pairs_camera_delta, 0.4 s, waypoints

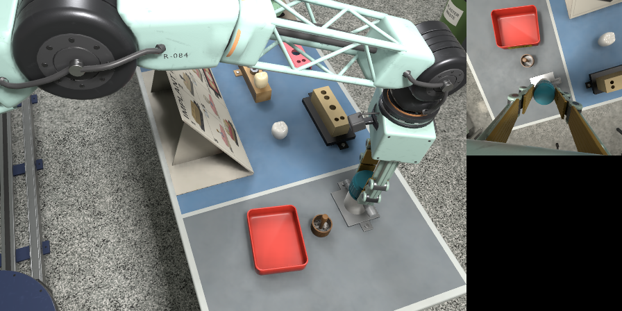R 281 56 876, -1 56 83, 12 -82 56, 58. Camera 858, 1 -56 -83

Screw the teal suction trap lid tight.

position x=+0 y=+0 z=-1 rotation rx=-0.3 ry=+21.7 rz=+31.8 grip=-9
